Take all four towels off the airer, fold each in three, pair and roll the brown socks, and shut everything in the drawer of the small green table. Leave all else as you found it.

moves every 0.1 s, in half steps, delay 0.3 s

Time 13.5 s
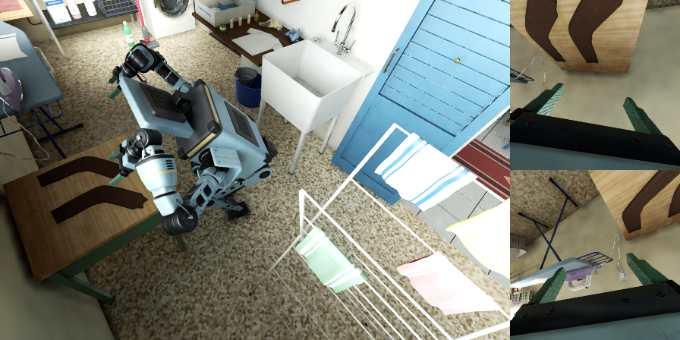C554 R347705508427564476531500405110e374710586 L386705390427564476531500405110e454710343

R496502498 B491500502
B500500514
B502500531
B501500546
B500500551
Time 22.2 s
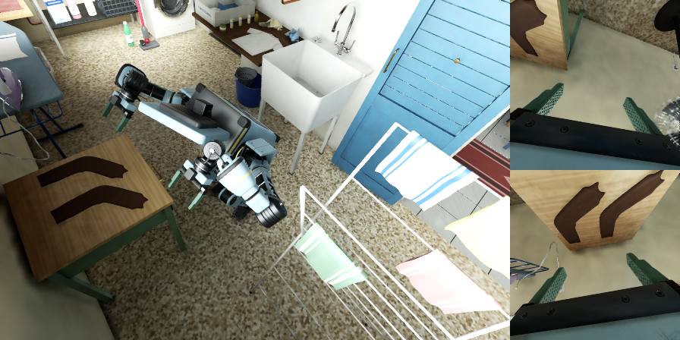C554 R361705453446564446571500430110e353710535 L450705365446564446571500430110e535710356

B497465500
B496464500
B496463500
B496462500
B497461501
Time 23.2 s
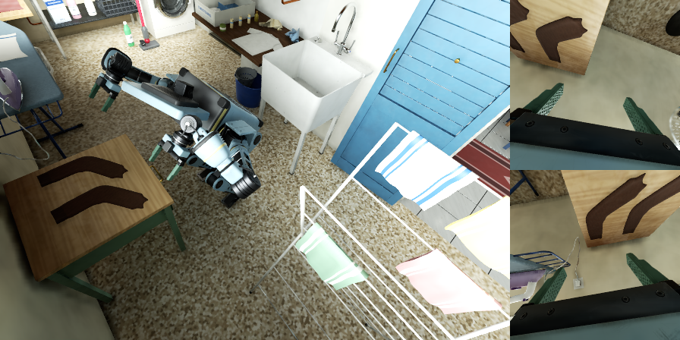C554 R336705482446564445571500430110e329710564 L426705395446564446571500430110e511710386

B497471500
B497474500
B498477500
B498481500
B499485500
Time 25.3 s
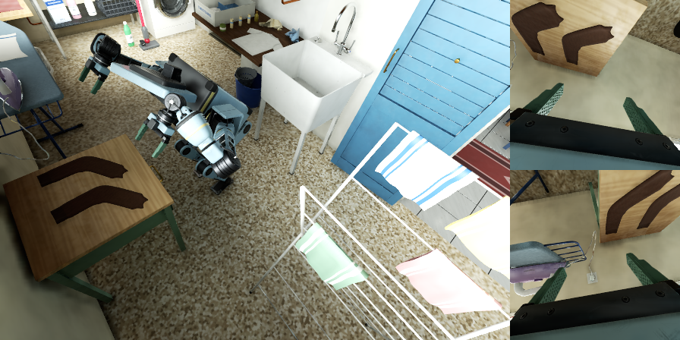C554 R320698503446564445571500430110e310707583 L409698415446564446571500430110e490707407

R500456500e506464497 L500456500e499464506
R500464500500500500500e506468499 L500462500e498468504
R500468500e504472498 L500468500e498472504
R500466500e504470498 L500466500e498470504
R500460500e506466499 L500462500e498466504
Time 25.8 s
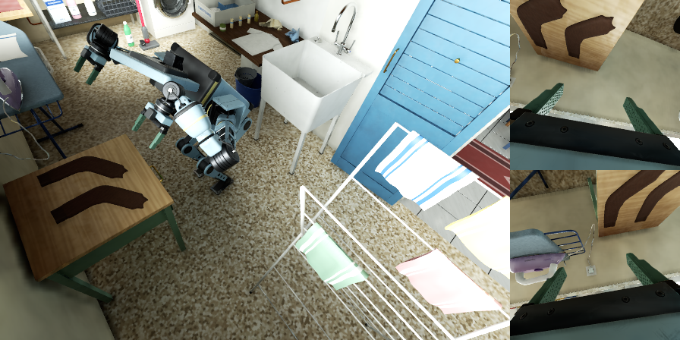C554 R320686503446563445571500430110e312698581 L409685416446564445571500430110e488697408

R500460500e506466499 L500460500e498466504
R500466498e504470500 L500466498e498470504
R498464498e504468498 L500464498e498470504
R500458500e504466496 L498458500e496466504
R500458500e504466498 L498458500e496464504
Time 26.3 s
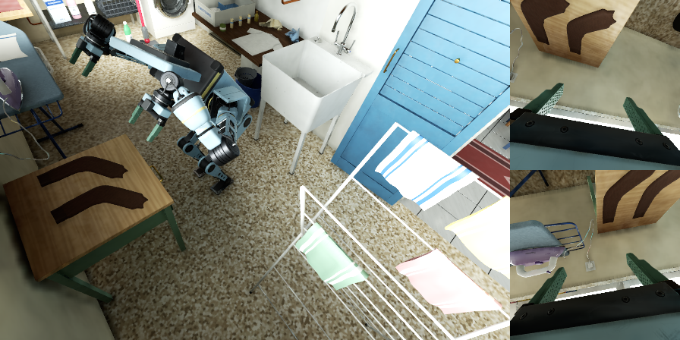C554 R320676503446564445572500430110e313689581 L410676416446564445571500430110e488689410

R500460500e504464498 L500460500e498466504
R500456498e506462495 L500456498e494462503
R500456500e504462496 L500456500e496462504
R500456500e504464496 L500456500e496462504
R498456500e503464494 L500456500e494464505
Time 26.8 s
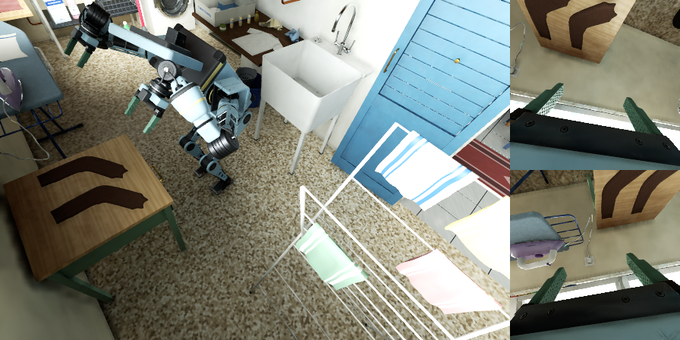C554 R320665503446564445571500430110e314680580 L409665415446564445571500430110e487680411

R498456498e503464494 L500456500e492464505
R500460498e503464494 L498458500e494466505
R500460500e503466494 L500460498e492468503
R500458500e503466494 L500460498e492468503
R500464500e504470496 L500466500e496468502
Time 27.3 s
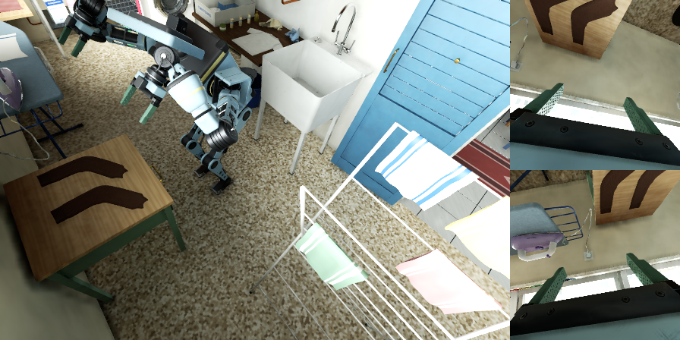C554 R320653503446564445571500430110e315670579 L409652415446564445571500430110e485669412

R500476498e504478496 L498474500e496476502
R498486498502500500500e501490492 L498484498502500500500e492488501
Re501500490 Le490498499
L500498498
hold
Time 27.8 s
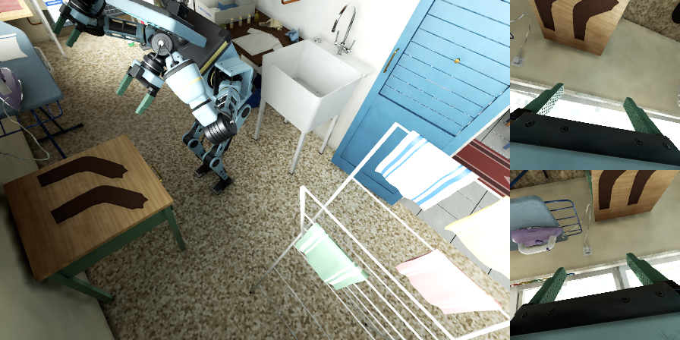C554 R320643503446564445572500430110e316662577 L409643415446564445571500430110e484661413

hold
hold
hold
B500500503
B500500509
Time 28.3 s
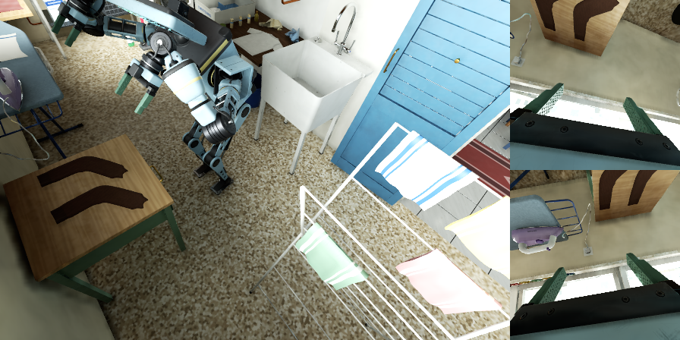C554 R320643502446564445571500430110e316662576 L409642415446564446571500430110e483662413

B500500516
B500500523
B500500531
B500500538
B500500544
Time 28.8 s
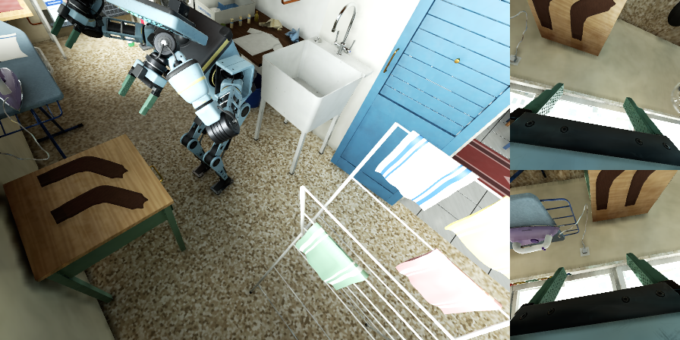C554 R321642498448564444574500433110e316662573 L413642413448564444573500432110e487662413

B500500550
B500500557
B500500562
B500500566
B500500570
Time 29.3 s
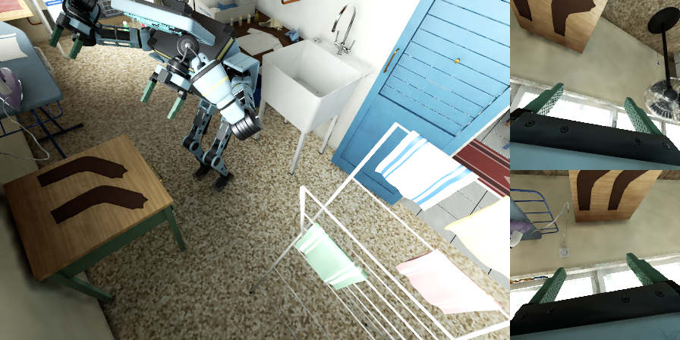C554 R332642477458564436584500445110e314662551 L436642408458564436583500445110e507662420

B500500575
B500500578
B500500581
B500500582
B500500584
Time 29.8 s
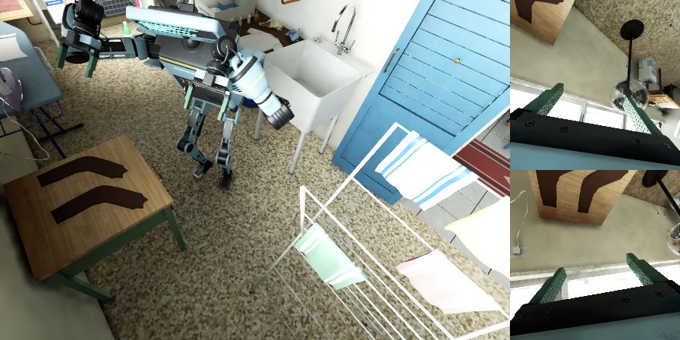C554 R356642447476564427595500469110e319662516 L475642408476564427595500469110e539662437

B500500584
B500500584
B500500583
B500500582
B500500581
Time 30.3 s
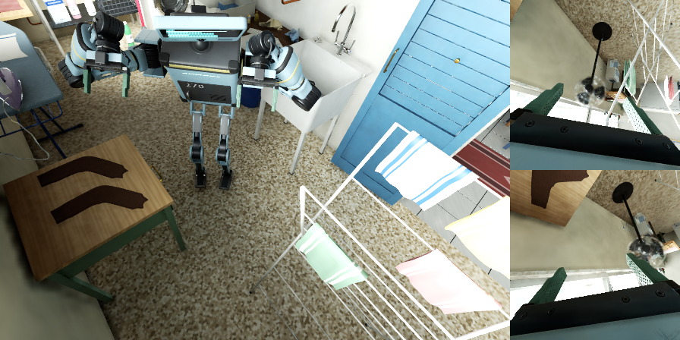C554 R393642421500564424600500500110e337662475 L518642421499564423600500499110e570662468

B500500578
B500500574
B500500570
B500500566
R500500500 B500500561
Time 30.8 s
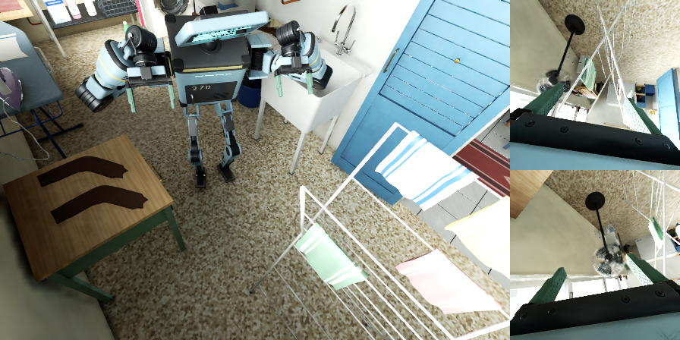C554 R435642408523564427595500530110e366662443 L555642446522564427596500529110e590662507

B500500556
B500500550
B500500544
B500500537
B500500530
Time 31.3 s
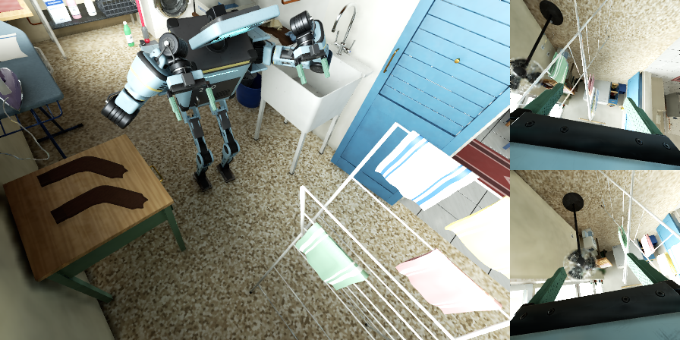C554 R469642408539564434586500551110e395662424 L576642472539564434586500551110e597662540

B500500523
B500500516
B500500508
hold
hold
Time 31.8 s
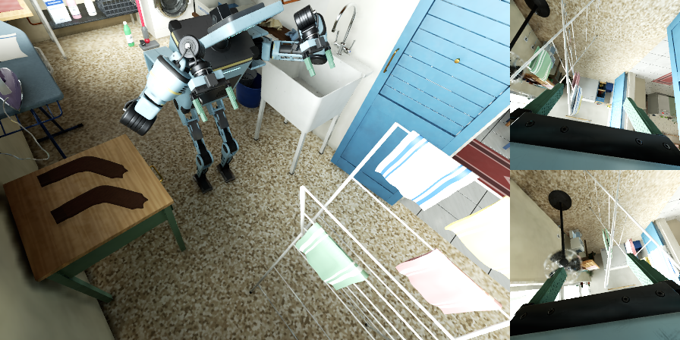C554 R486642410547564439579500561110e412662417 L585642486546564439579500561110e597662559

R502510500488494505497e482498502 L496504498500502500500
R504518498477488508494e462496504 L490508499500504500500e501496510
R502522498471486511500e456496505 L488510499500506500500e502492516
R502520498471484511500e458496504 L488510501e500494518
R504522500471484511500e466504504 L490512499500504500500e501498514
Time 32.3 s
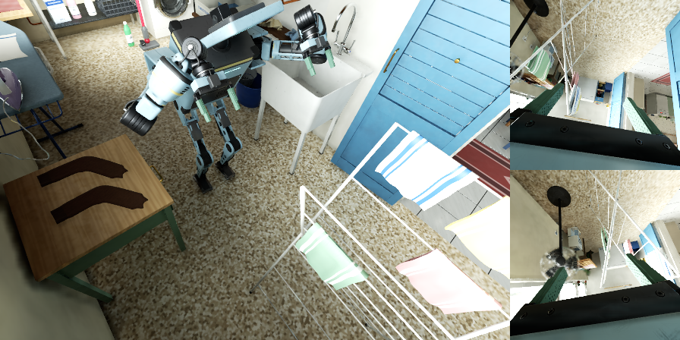C554 R488644410547562437577506564104e412661417 L585643487546564439580500560110e597662561

R506522499471486511495 L490512499500506500500e502496516
R506524499471486511500 L490510499500506500500e502494518
R504522500473484511497 L490510501500506500500e501498514
R504522500473484511500 L488512499500506500500e501498514
R504522498471486509497 L488510499500504500500e502494516
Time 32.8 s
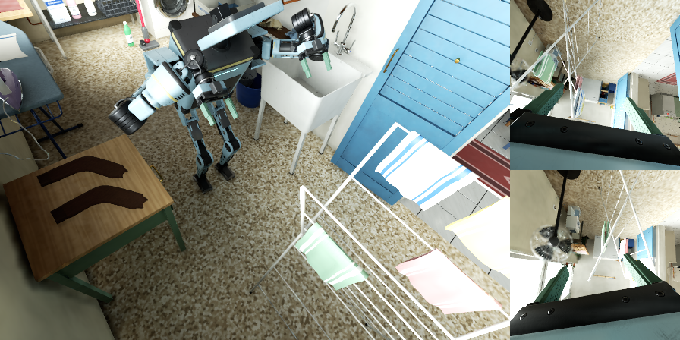C554 R489650410551548429566532568099e403662418 L582646487543564437582500557110e598661565

R506520499471486509500 L490510499500504500500e499492512
R506522501473486511497 L490510499500506500500e501500510
R506522501471484511500 L490510499500506500500e501502506
R504522500471486511497 L488510499500506500500e501500508
R502522500471490511500 L488512499e502506504
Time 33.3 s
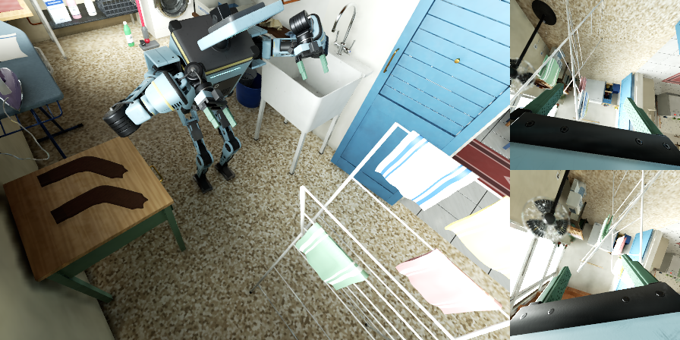C554 R490656410557534425552556565090e396667419 L579649487541564435585500553110e598659569

R504522500471496513497 L490510499500504500500
R504520500469498513500 L490510499500506500500
R504522500469498513500 L490512499500508500500
R504520498471498513500 L488512499500506500500
R504514498481500508500 L488510499500504502500
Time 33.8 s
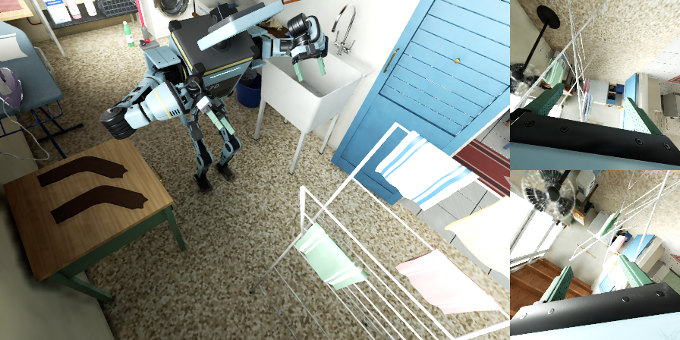C554 R491661410560520422539577550084e392671420 L576651487538564433587500549110e598660570

R502504498492500503500 L494506499500504500500
R500500500498500500497 L498502500500502500500
hold
hold
hold
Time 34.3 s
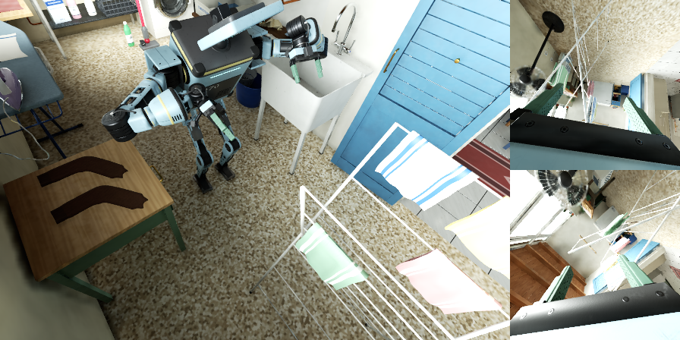C554 R492665409560511420532588536084e392675420 L574654486534564431590500545110e599662571

hold
B503500501
B511500501
B522500501
B534500501
B544500502
B552500503
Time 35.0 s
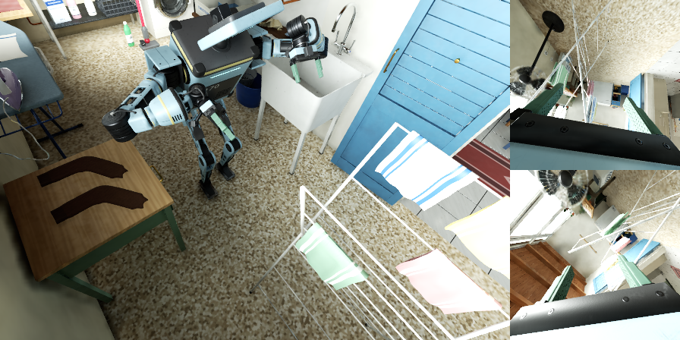C554 R493664409560510420533588535081e393675418 L574653486534564431589500545110e600662570

B559500503
B563500503
B566500503
B566500503
B564500503
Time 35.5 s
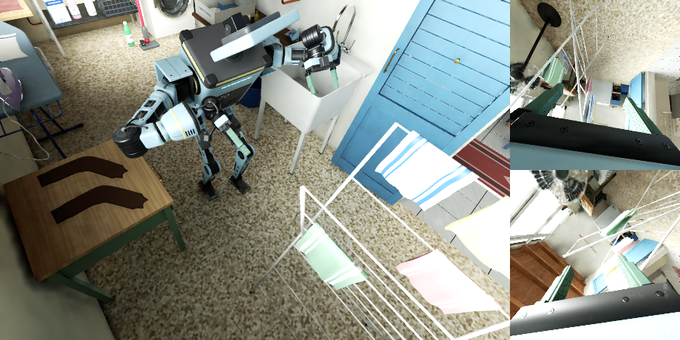C554 R509665389560510421532588536081e409675399 L590654468535564432589500546110e615662552

B559501503
B553501502
B545500502
B535500502
B525500501
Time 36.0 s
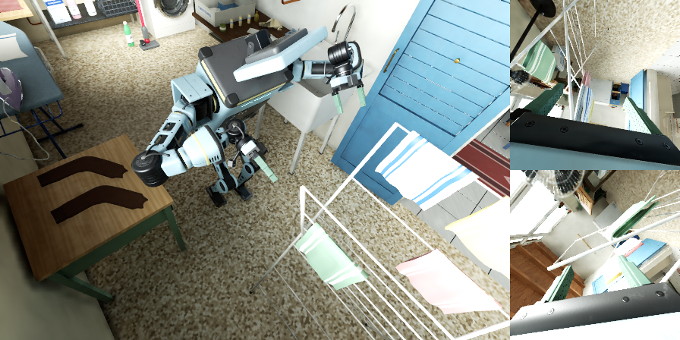C554 R533665362561510422532588536081e432675371 L613654441536564432588500547110e636662526

B513500500
hold
hold
hold
hold
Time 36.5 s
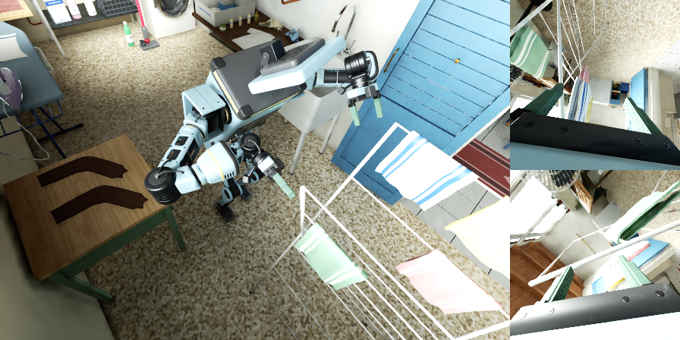C554 R545665349561511422532588537081e444675357 L625654428536565432588500547110e647662513

hold
hold
hold
hold
R504508502e514540497 L500508500e501514492
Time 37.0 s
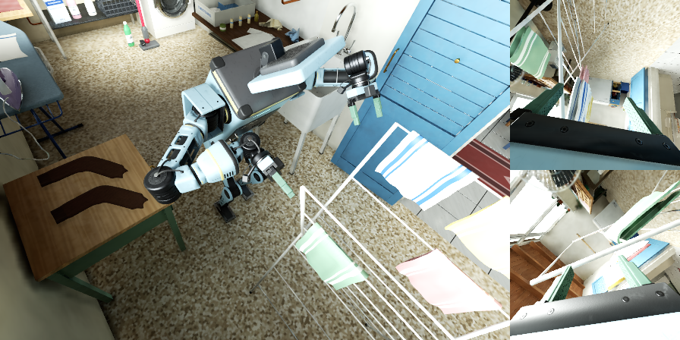C554 R545665349561510422532588536081e444675358 L624654429536564432588500547110e647662514

R506524499500500502500e528598497 L502522498e502534484
R503548494504500504500e520602500 L502536498e504550477
R503564490504500504500e506574501 L500544498e504556479
R503570492504500504500e500556498 L500550500502500500500e504560481
R503568494e502552498 L500546500e504556483
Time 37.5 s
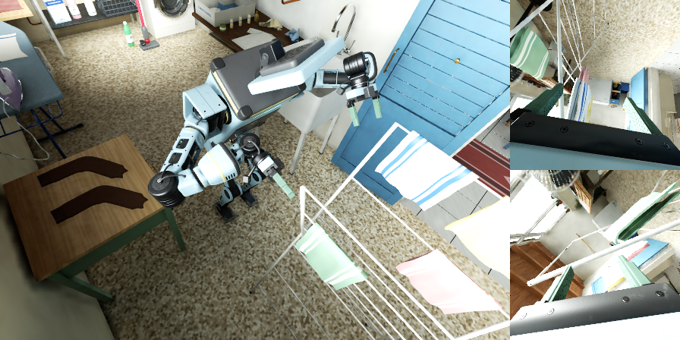C554 R545667350562511422531588537081e447684357 L624656429536564432588500547110e648666512

R506564495504500502500e504552498 L500544500e504554483
R506560495504500504500e504550498 L500542500e505552485
R504554496e504544498 L500538500e503546488
R504552496502500502500e502542496 L500538500e503544490
R504560496504500504500e504546496 L500542500e505550489
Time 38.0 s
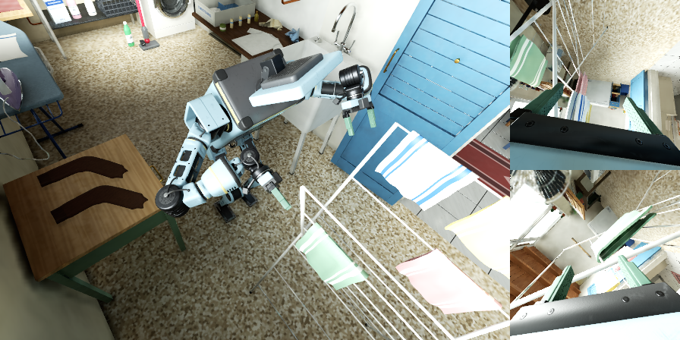C554 R546685347561516423529587541081e448701357 L624669429536565433588500547110e649681507

R504560496e504550496 L500544498e505552487
R505560493502500504500e504550496 L500544498e505552485
R505560493504500504500e504550496 L500542500e505550487
R505562493504500504500e504550496 L500544500e505550487
R506562495e504550496 L500542500e505550485
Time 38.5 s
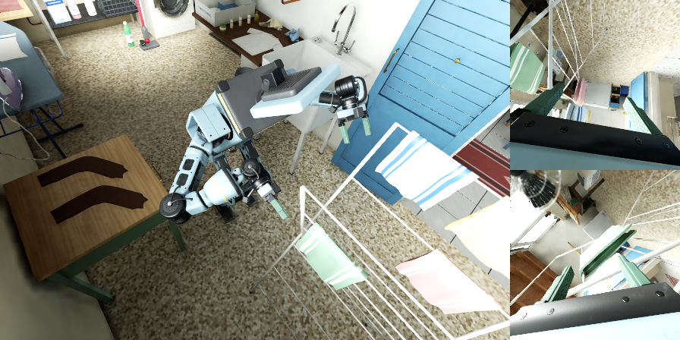C554 R547701346561520423526586543081e448714356 L624680428536565433588500547110e650694504

R503560494502500502500e504548496 L500538500e504548483
R504548496504500502500e507544493 L498530502498500500500e504542481
R502530498502500502500e509532493 L498518502e502530482
R502512500 Le501514488
hold
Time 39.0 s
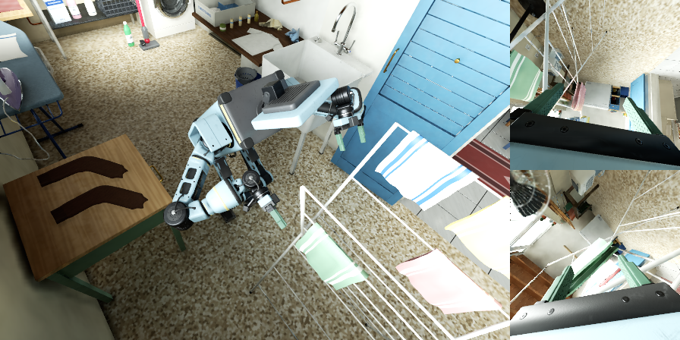C554 R549718344560524424524586546081e449728355 L624692428536565433588500547110e651708500

hold
hold
L500502500
R502504496498500498497
R505518489487500495500
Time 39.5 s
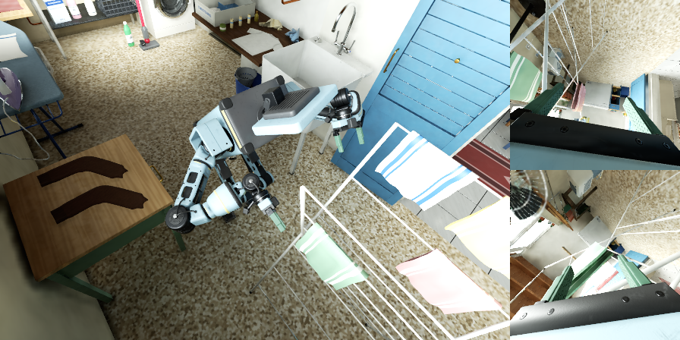C554 R549721344560525424523585546081e450732354 L624694429536564432588500547110e651712498

R510532483477498492497
R512540481473496489500
R512538483471496491496
R507530491470498501500
R504520498471500509497
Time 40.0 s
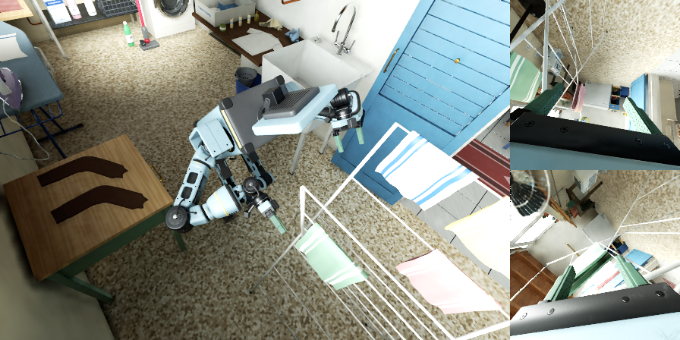C554 R550725342561516422526588539075e448735355 L624694429536564432588500547110e651712498

R502516500471500513500
R502518500473500513496
R500520500473502513500
R502518502471502513496
R502516502471502513500e500504502
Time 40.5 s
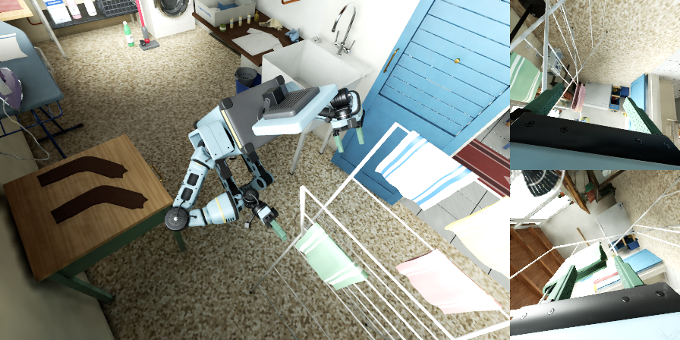C554 R552732340562496422523596514068e445741359 L624694429536564432588500547110e651712498

R502516500471502513500
R502514498471506513500
R502514500471510511496
R502510500471512511500
R502512500471510511500
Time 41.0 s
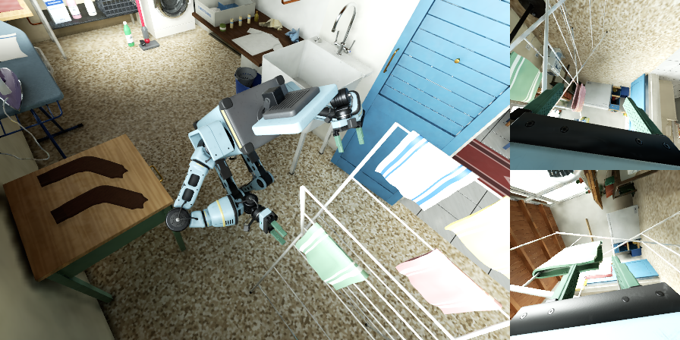C554 R553736340562483423511599488060e445743360 L624694429536564432588500547110e651711498

R502512500471510511500
R500512502471512511496
R500510502471512511500
R502510502471510511500e514506499
R502510500469510511500
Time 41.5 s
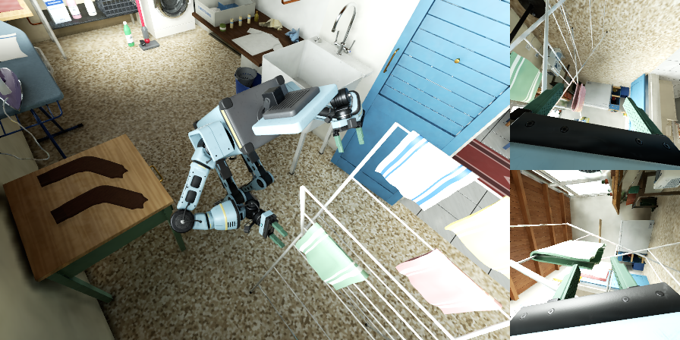C554 R553739339557469424498592461056e448748361 L624694429536564432588500547110e651712498

R502510500469512513495
R502512502471512513500
R502512502471510511500
R502512502471510511500
R504512502471512511496
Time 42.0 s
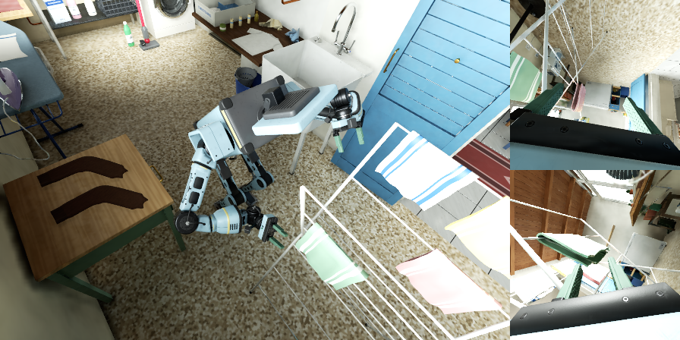C554 R554742340553454429483577438047e451750361 L624694429536564432588500547110e651712498

R504508500473516509500
R504506498475520507500
R506506495475522507500e528510501
R506506495474522505496
R506504495474522505500
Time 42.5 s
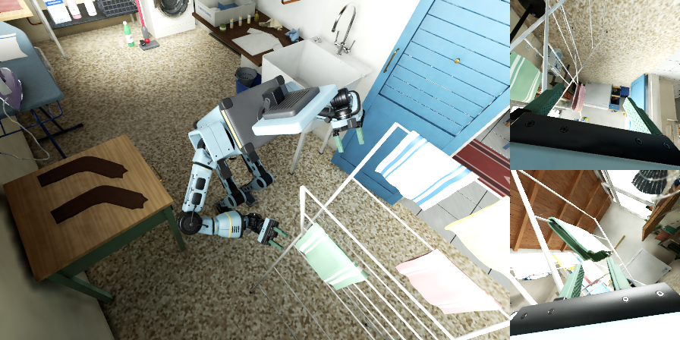C554 R554745340550441437468555423043e455753362 L624694429536564432588500547110e651712498

R506506497477522506500
R506504497477522506500
R506504495475522507495
R506504495474522505500
R506506497474520505500
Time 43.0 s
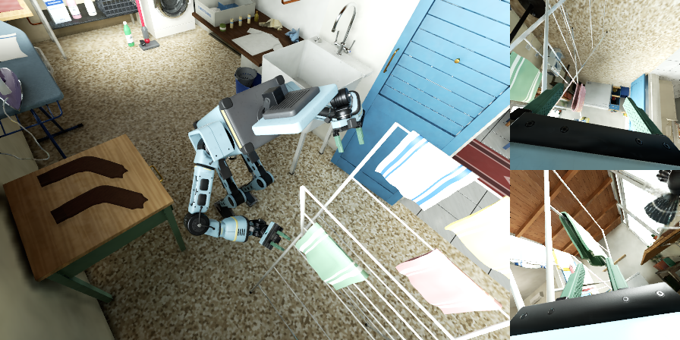C554 R556746339541429442449534421039e462757363 L624694429536564432588500547110e651712498

R506506497475520507500
R506506497477522506496
R506506497477522506500
R506506499476520504500e524500499
R502502498486512503500
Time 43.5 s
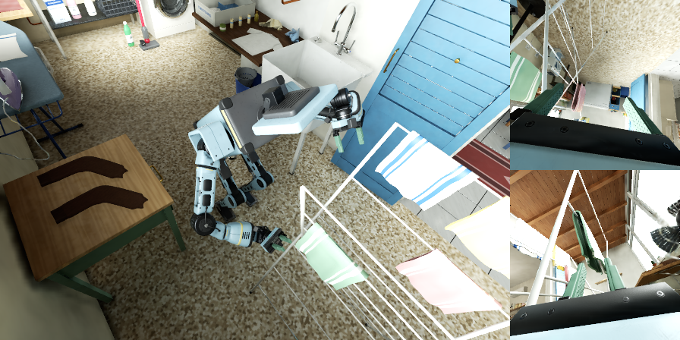C554 R557748338535419453432513428034e469759364 L624694429536564432588500547110e651712498

hold
R500500500500500500500
hold
hold
R498474498
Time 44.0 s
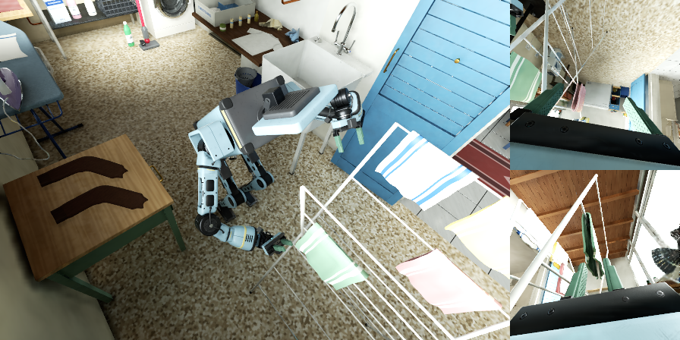C554 R558749337532414461422500437030e473760364 L624694429536564432588500547110e651712498

R496446496
R493432495
R494434497
R494434497
R496440496e484470486
